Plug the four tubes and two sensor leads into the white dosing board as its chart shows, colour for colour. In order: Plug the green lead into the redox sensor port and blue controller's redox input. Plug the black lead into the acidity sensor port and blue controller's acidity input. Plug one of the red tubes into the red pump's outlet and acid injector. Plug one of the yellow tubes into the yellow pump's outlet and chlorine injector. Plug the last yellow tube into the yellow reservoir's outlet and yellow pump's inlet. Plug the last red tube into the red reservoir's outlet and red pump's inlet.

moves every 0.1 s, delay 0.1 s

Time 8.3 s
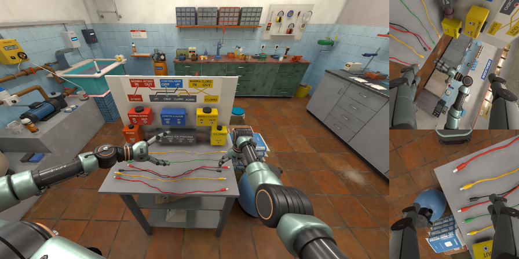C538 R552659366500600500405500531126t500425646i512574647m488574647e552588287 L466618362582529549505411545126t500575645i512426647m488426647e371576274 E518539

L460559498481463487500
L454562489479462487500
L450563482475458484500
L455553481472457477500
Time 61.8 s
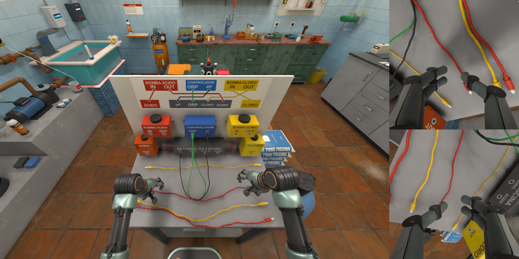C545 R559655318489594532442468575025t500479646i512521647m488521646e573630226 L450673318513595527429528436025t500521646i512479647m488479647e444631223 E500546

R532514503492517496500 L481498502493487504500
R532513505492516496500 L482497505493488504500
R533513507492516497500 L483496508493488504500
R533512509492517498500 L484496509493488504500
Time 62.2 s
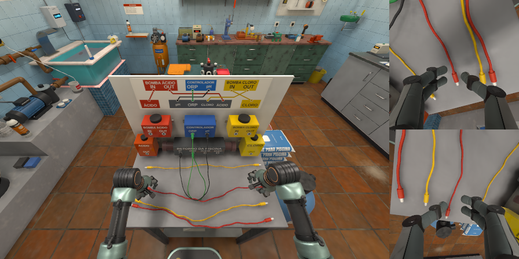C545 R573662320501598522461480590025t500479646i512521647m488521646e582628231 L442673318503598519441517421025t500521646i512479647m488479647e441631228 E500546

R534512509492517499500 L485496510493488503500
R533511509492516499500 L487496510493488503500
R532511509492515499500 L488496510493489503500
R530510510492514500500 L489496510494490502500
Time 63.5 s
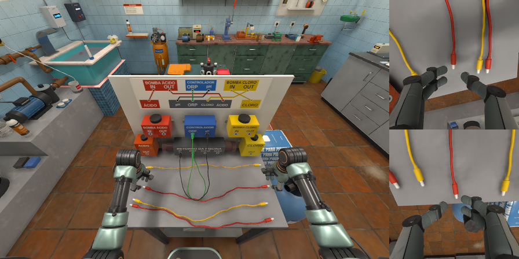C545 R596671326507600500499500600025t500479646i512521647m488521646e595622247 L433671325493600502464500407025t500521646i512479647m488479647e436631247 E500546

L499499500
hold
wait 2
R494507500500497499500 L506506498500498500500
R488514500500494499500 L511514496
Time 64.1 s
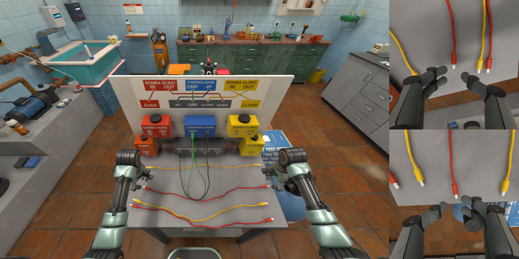C545 R596671326507600500499500600025t500479646i512521647m488521646e595622247 L433671326494600502464500407025t500521646i512479647m488479647e436631247 E500546

R486518500500494500500 L513518495501498500500
R488518500500495500500 L511519496501498500500
R492518500500496500500 L507519497
R496517500 L503518498
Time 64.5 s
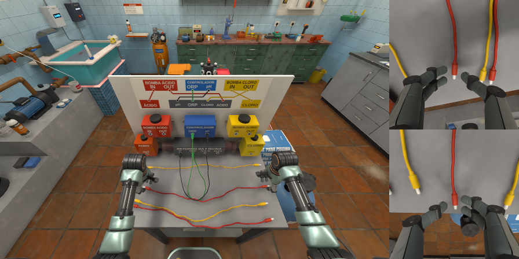C545 R591678327507600500492500600025t500479646i512521647m488521646e588625247 L437678325493600502467500405025t500521646i512479647m488479647e442631244 E500546

R499515499 L500515499
R499513499 L500513499
R500506499 L500507499
R500503498 L500503498
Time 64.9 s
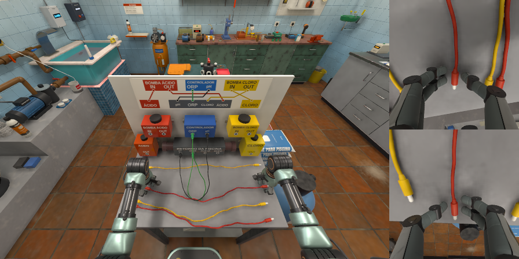C545 R590684327507600501490500599024t500479646i512520646m488521646e585626247 L438684325493600503468500405025t500521646i512480646m488479647e442631244 E500546

hold
Rt500499500
Lt500501500
Li500500501
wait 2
Rt500504500i500497501m500496500 Lt500496500i500504501m500505500
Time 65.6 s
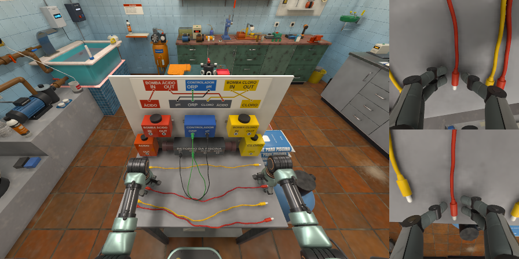C545 R591684328507600501490500599025t500479645i512520646m488521646e585626248 L438684325494600503468501405025t500522645i512480646m488479647e442631244 E500546

hold
Rm500496500 Lt500495500i500504500m500505500
Rt500504500i500496500m500496500 Lt500495500i500505500m500505500
Rt500504500i500496500m500496500 Lt500495500i500505500m500505500
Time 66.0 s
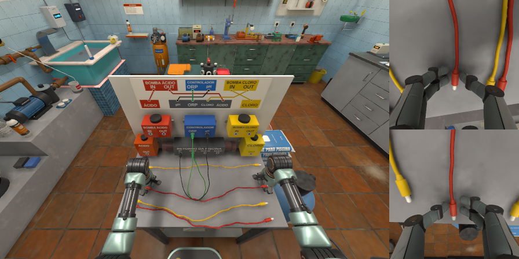C545 R590684328507600501490499599019t500482645i512518646m488517646e585626248 L438684325494600503468501405018t500518645i512482646m488484647e442631244 E500546

R500503496t500504500m500496500 Lt500495500m500505500
Rt500504500i500496500m500496500 Lt500498500i500504500m500506500
Rt500504500m500501500 Lt500501500i500504500m500500499
Rt500499500i500497501m500501500 Li500504500m500500499
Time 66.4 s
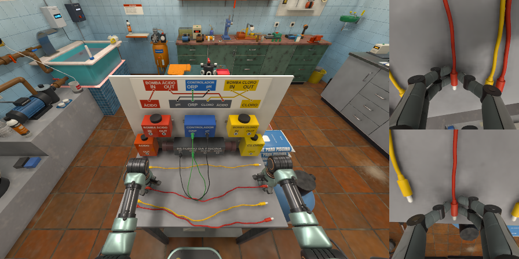C545 R591684328507600501490499599012t500486645i512515646m488514647e585626248 L438684325494600503468501405011t500515646i512486646m488487647e442631244 E500546

Ri500497501 Li500504500
Ri500496501
Ri500496501 Li500504501
Ri500496501 Lt500494498i500503499m500505498
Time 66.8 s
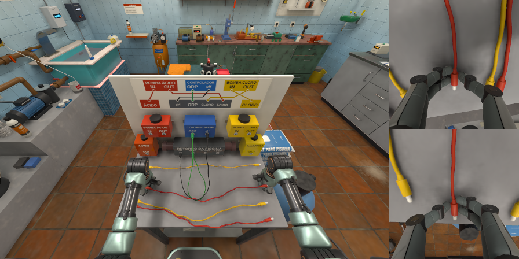C545 R590684328507600501490499599012t500484645i512511646m488515647e585626248 L438684325494600503468501405011t500516645i512490646m488487647e442631244 E500546

Ri500496500 Lt500480491i500513494m500515494
Ri500495500 Lt500469482i500521488m500524488
Rt500507498i500496498m500494498 Lt500468480i500524486m500526486
Rt500519491i500486494m500484494 Li500524487
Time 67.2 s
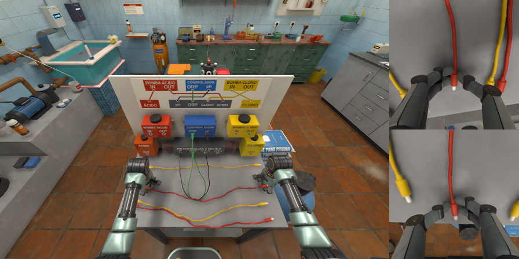C545 R590684328507600502490499599011t500484645i512509646m488515647e585626247 L438685325494600503468501405006t500512644i512491645m488489646e442631244 E500546

Rt500530482i500477487m500475488
Rt500532480i500475486m500474487
Lt500471482
Rt500530482
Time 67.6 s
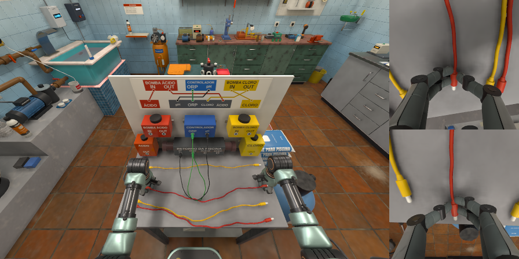C545 R590685328507600501490499599005t500488644i512508645m488512646e585626247 L438685325494600503468501405005t500512644i512491645m488489646e442631244 E500546

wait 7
R500499497 L499499497
R500494496 L499494496
R500486495 L500486495
R500479495 L500479495
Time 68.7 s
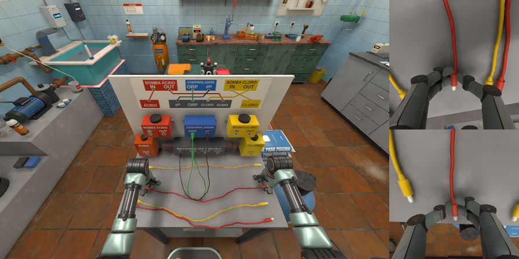C545 R590684327507600501490500599005t500488643i512508646m488512646e585626247 L438684324493600502468500405005t500512644i512491645m488489646e442631243 E500546

R500479494 L500480495
R500484495 L499484496
R499490497 L499490497
hold
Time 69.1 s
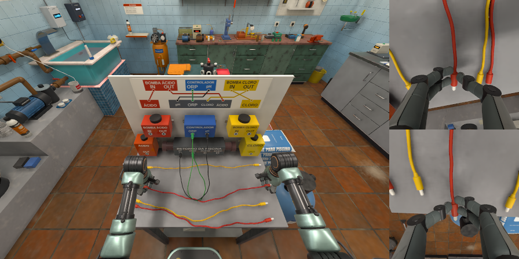C545 R591676325507600501490500599005t500488643i512508646m488512646e588625245 L438676323493600503468500405005t500512644i512491645m488489646e443631243 E500546

hold
hold
hold
R495498502501497500500 L501495502502502499500
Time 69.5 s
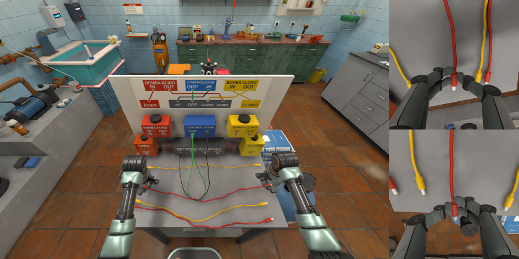C545 R590675325507600500490500599005t500488643i512508646m488512646e589625245 L438675322493600502468500405005t500512644i512491645m488489646e443631242 E500546

R490496504502493500500 L503490504503506499500
R483494507504488500500 L505485507505511498500
R478493509505484501500 L507481509507514497500
R474494511506482501500 L508478511508516496500
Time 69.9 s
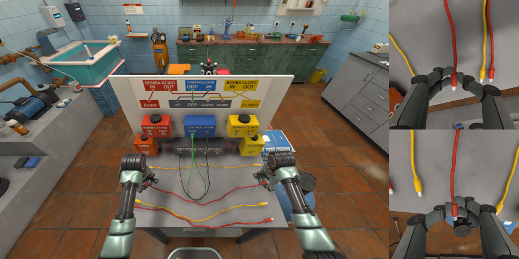C545 R585674327506600505477496597005t500488643i512508646m488512646e586626246 L440671325496600509457506410005t500512644i512491645m488489646e443631243 E500546

R474494511506482502500 L509477511508516496500
R474495511505482502500 L509477512508516495500
R475495511505481503500 L509477512508517495500
R474496511505481503500 L508478512507517494500
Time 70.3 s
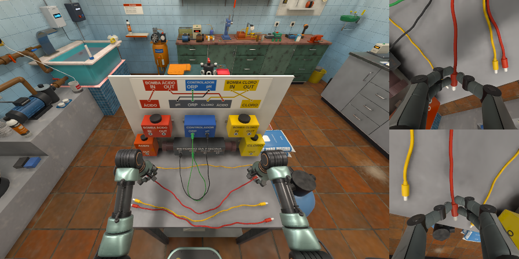C545 R574672333501599514452488587005t500488643i512508646m488512646e578629246 L444661331506598520438519424005t500512644i512491645m488489646e442631244 E500546

R474497511505482503500 L508478512507516494500
R474499512505482504500 L508477513506516493500
R475499512504481504500 L508477514506516493500
R475500511504482504500 L508478514505516493500
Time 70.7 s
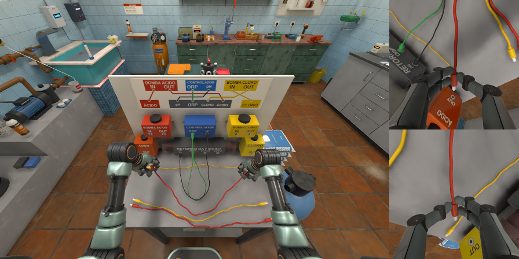C545 R564671338491598520431480570005t500488643i512508646m488512646e571630248 L448652337520594526424532443005t500512644i512491645m488489646e436631248 E500546

R475500511504482505500 L508478514505517492500
R475500512503481505500 L507479514505517492500
R476499512503481505500 L507479514504516492500
R476499512503482505500 L507480514504516491500
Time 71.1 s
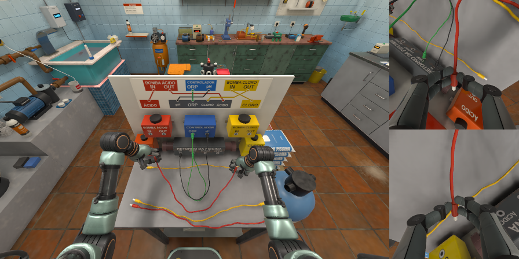C545 R553671344479596520417472547005t500488643i512508646m488512646e566630252 L452643343536590526417544465005t500512644i512491645m488489646e428628256 E500546

R478500512502482505500 L507481515503516491500
R477499514502482506500 L507482515503517491500
R478499515501482506500 L506483516502516491500
R479500517501482505500 L506483519501516491500
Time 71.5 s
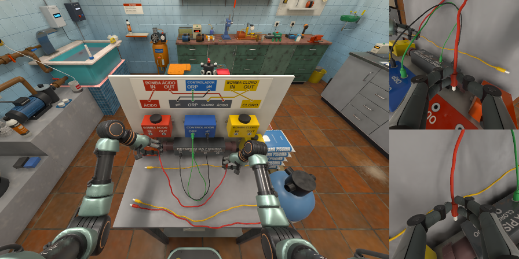C545 R542672349467593516410464523005t500488643i512508646m488512646e562628260 L455635349553583518418556488005t500512644i512491645m488489646e422624266 E500546

R481500518501484505500 L505485520501514492500
R486499519501488504500 L504488519501510494500
R492498516501493502500 L503493516501506497500
R497498509500497501500 L502496509
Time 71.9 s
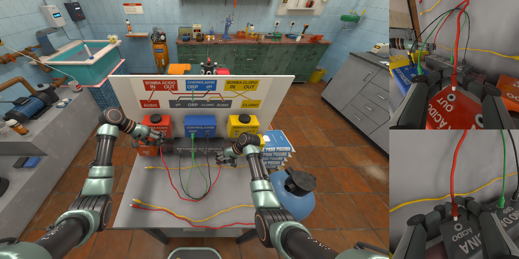C545 R535672357459591509409458504005t500488643i512508646m488512646e560623270 L457630357564577509423564503005t500512644i512491645m488489646e422617278 E500546

hold
hold
hold
hold
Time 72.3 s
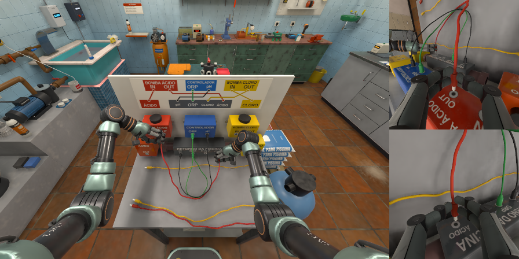C545 R535672359458590508410458502005t500488643i512508646m488512646e559622274 L458629359564576508423564504005t500512644i512491645m488489646e422615281 E500546

hold
hold
hold
hold
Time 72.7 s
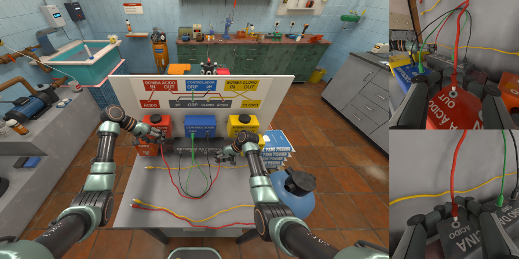C545 R535672359458590508409458502005t500488643i512508646m488512646e559622274 L458629359564576509423564504005t500512644i512491645m488489646e422615280 E500546

L501498498
hold
R500499499
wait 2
R500499503 L501499503
R500499507 L501499506499500499500
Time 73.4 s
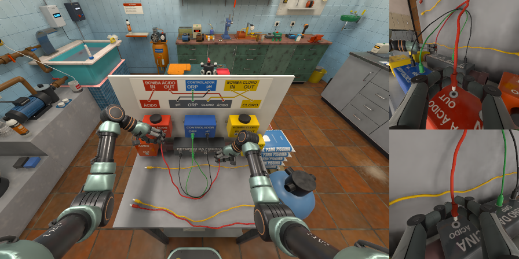C545 R535672359458590508409458502005t500488643i512508646m488512646e559622274 L458629359564576509423564504005t500512644i512491645m488489646e423615281 E500546

R500499509 L501499508
R500499508 L500499507
R500499506 L500499506
R501498505 L500498505
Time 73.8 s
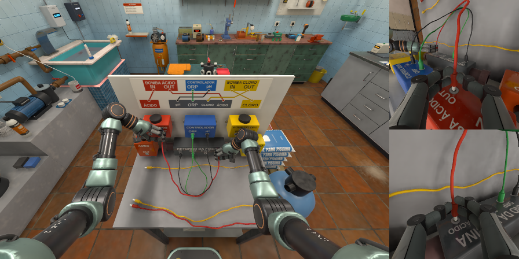C545 R535672362458590508410458503005t500488643i512508646m488512646e559620277 L458629363565576508424565503005t500512644i512491645m488489646e423613283 E500546

R501498505 L500498505
R501497507 L500498506
hold
L500499505
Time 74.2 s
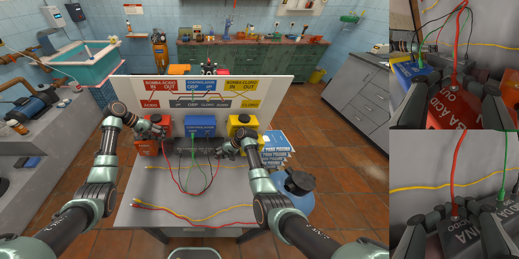C545 R535671365458590508409458502005t500488643i512508646m488512646e559618281 L458629365565576507424565503005t500512644i512491645m488489646e424612287 E500546

hold
hold
hold
R501499505 L500498505
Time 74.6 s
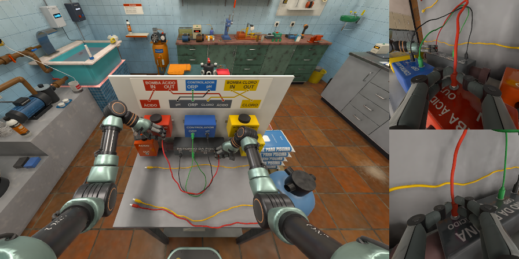C545 R535671365458590508409458502005t500488643i512508646m488512646e559618281 L458629366565576507424565503005t500512644i512491645m488489646e424612287 E500546

R501499509 L500498508
R501498511 L501498511
R501498513 L501499513
R501499514 L501499513
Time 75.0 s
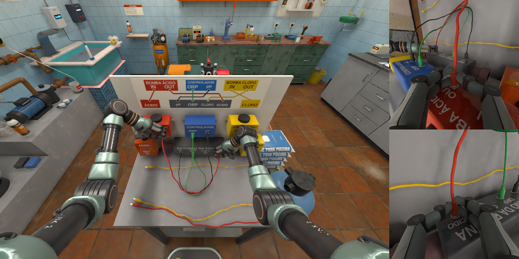C545 R535672368458590507410458502005t500488643i512508646m488512646e559616285 L458629368565576506424565503005t500512644i512491645m488489646e425611290 E500546

L501499513
R500499510
L500499513
R500499511 L500499514
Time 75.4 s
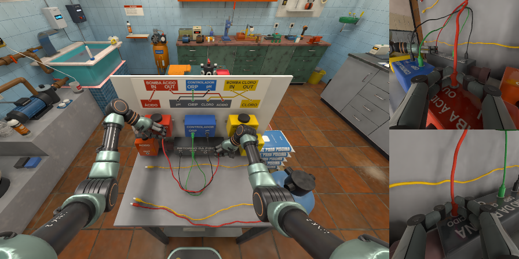C545 R535672369458590507409458503005t500488643i512508646m488512646e559615287 L458629369565576506424565503005t500512644i512491645m488489646e425610291 E500546

hold
R501499509 L501499508
R501499506 L501499506
R501499503 L501499503
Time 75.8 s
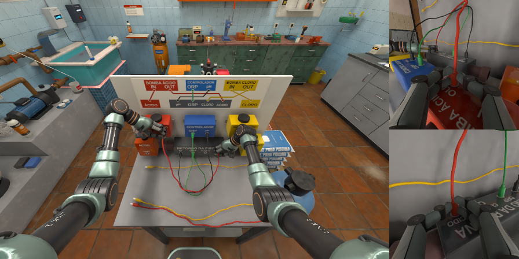C545 R535672369458590507409458503005t500488643i512508646m488512646e559615287 L458629369565576507424565503005t500512644i512491645m488489646e425610291 E500546

R501499500 L501499500
R500499499 L500499499501499500500
R500499498 L500498498
hold
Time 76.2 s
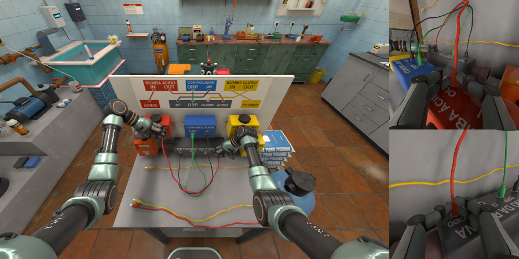C545 R535671367458590508409458502005t500488643i512508646m488512646e559617282 L458629367565576507424565503005t500512644i512491645m488489646e425611288 E500546

hold
Rt500529482m500475487 Lm500525487
Rt500521488i500483491m500483491 Lt500479489i500516492m500518492
Rt500504498i500499498m500497498 Lt500495497i500501498m500503497
Rt500492502i500511501m500507501 Lt500508501i500490501m500492500
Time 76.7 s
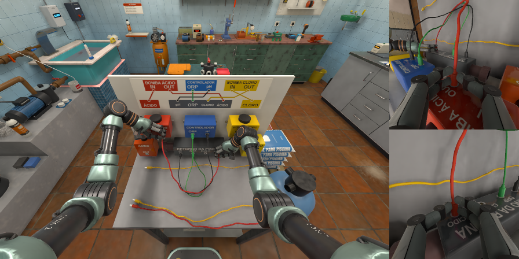C545 R535671366458590508409458502005t500488643i512509646m488513646e559617281 L458629366565576508424564503006t500512644i512491645m488488646e424611286 E500546

Rt500490502i500512501m500508500 L501499498t500510502i500488501m500491500
Rt500489502i500513501m500508500 Lt500510502i500488501m500490501
Rt500494501i500506500m500504500 Lt500506501i500494501m500495501
Rt500499500i500501500 Lt500501500i500499500
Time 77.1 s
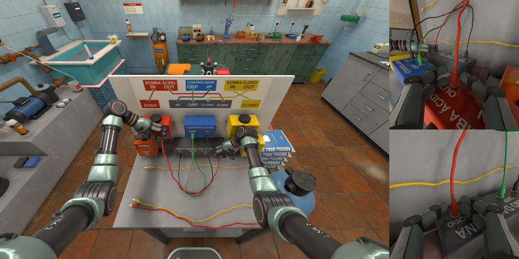C545 R535671366458590508409458502025t500478645i512521647m488520646e559617281 L458629366565576508424565503026t500522645i512479646m488480646e424611286 E500546

L500499499m500501500
Li500501500m500501500
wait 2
R501498498 L499498498
R504492497 L494492496
R508485494 L488487493500499501500
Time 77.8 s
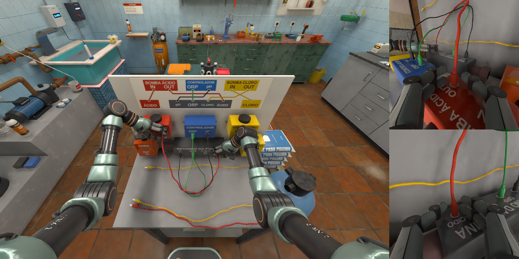C545 R535671366458590508409458502025t500478645i512520646m488521646e559618281 L458629366565576508424565503026t500522645i512479646m488479647e424611286 E500546

R512483486501504499500 L485488485500495502500
R514486476502508498500 L485494476500491503500
R514494465502511496500 L487503467500487505500
R513500459502514496500 L491510463500485507500
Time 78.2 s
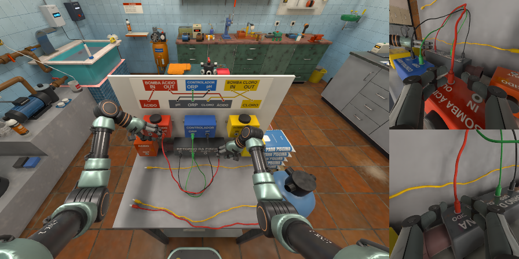C545 R539666360460591512409459507025t500478645i512520646m488521646e562622273 L452625360562578512422562497026t500522645i512479646m488479647e418614280 E500546

R514506456502516495500 L493516461500484507500
R514508458502516495500 L494518463499483507500
R513508461502516495500 L494519467498483507500
R513509463502516495500 L495520469498483507500
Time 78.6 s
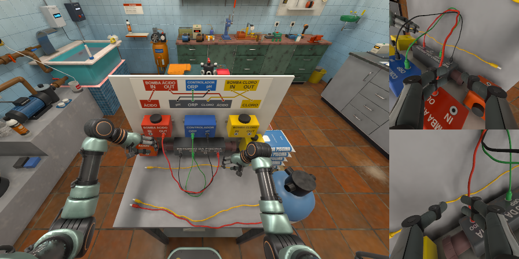C545 R545667346469593521410464523025t500478645i512520646m488521646e563630253 L449630348551583524419555482026t500522645i512479646m488479647e412622263 E500546

R513509466501516495500 L495519473497483506500
R515509468500516495500 L494520475497483506500
R517508473499516495500 L494520481496483506500
R519507477498517495500 L493520485495483507500
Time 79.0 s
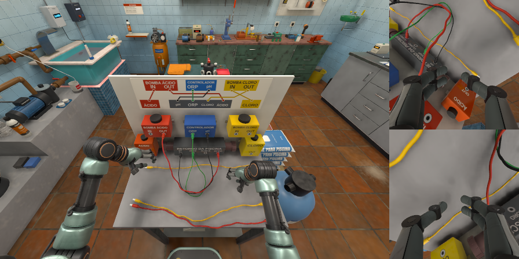C545 R551671330483594530416470546025t500478645i512520646m488521646e562632234 L445640335534588533422546457026t500522645i512479646m488479647e414627247 E500546

R521505486498516495500 L493519492495483506500
R523504493497516496500 L492518497495483506500
R525502501496516497500 L492518503494483505500
R526500508495516498500 L492517507494484505500
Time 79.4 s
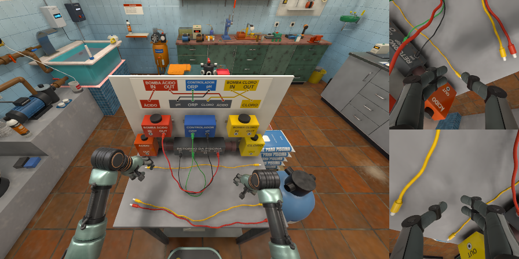C545 R560674323497596529428477566025t500478645i512520646m488521646e564631228 L442649331517593533433535435026t500522645i512479646m488479647e424630242 E500546

R527498515495516498500 L491517511494484505500
R528497520495516498500 L490516513493483504500
R528496524494516499500 L490515515493482503500
R528496526494516500500 L491515517493483503500
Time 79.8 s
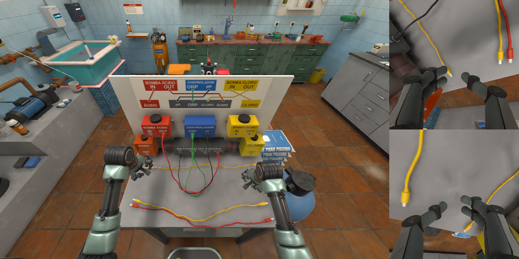C545 R570674328505597523443484580025t500478645i512520646m488521646e572631238 L438656335505596527446526420026t500522645i512479646m488479647e432631247 E500546

R527496528495516501500 L491514519493483502500
R527496530495517501500 L491514520493483502500
R525495530495516501500 L490514521493483501500
R524495531495515501500 L490513522493484501500
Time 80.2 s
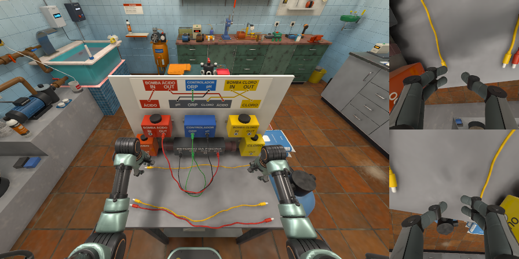C545 R584673341509599512467492594025t500478645i512520646m488521646e578627255 L433663343496599515471513405026t500522645i512479646m488479647e435628258 E500546

R522495529495515501500 L490512521493484500500
R520495526496514502500 L492511520494485500500
R515496520498510502500 L493508515496489500500
R510497513499506501500 L496504509498493500500
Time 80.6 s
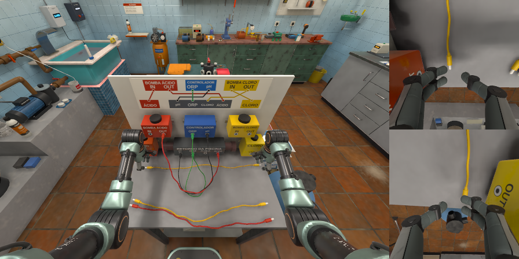C545 R593671353508600502489499599025t500478645i512520646m488521646e581619272 L429669352493600503494503400026t500522645i512479646m488479647e435623271 E500546

R505497505499503500500 L498501503499496499500
hold
hold
hold
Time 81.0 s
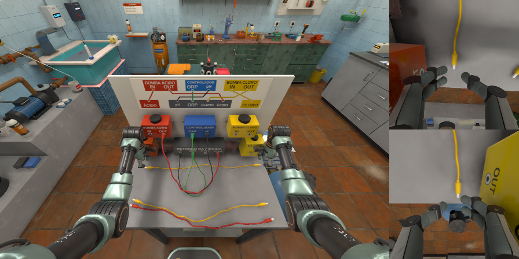C545 R596671357507600500495501600025t500478645i512520646m488521646e582615277 L428671355493600500502500400026t500522645i512479646m488479647e434621275 E500546

hold
hold
hold
R493505500501501500500 L506506499
R486512502501502500500 L512513500500500501500
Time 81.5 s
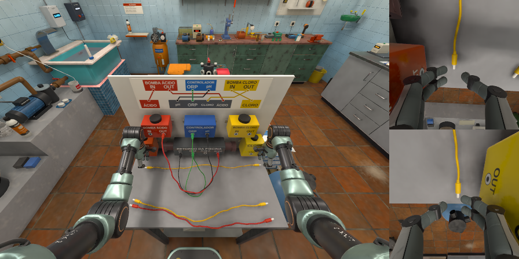C545 R596671357507600500494501600025t500478645i512520646m488521646e582616277 L428671355494600500501500400026t500522645i512479646m488479647e434621275 E500546

R484517502500503500500 L514518500
R487518503 L511518500
R491518502501502500500 L507518499
R496516501 L502516499
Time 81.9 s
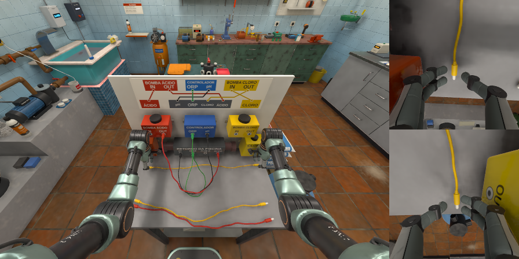C545 R591678358507600500498500600025t500478645i512520646m488520646e577616279 L433678355493600500501500400026t500522645i512479646m488479647e438621275 E500546

R499515500 L501515499
R499513500 L500514500
R499507500 L500508500
hold
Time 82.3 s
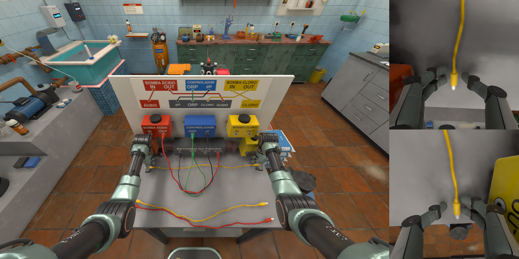C545 R590684358507600501499499600024t500478645i512520646m488519646e576617279 L434684356493600500501500400025t500522645i512480646m488479647e439621276 E500546

hold
Ri500502501m500502501 Li500499501
hold
Rm500502501
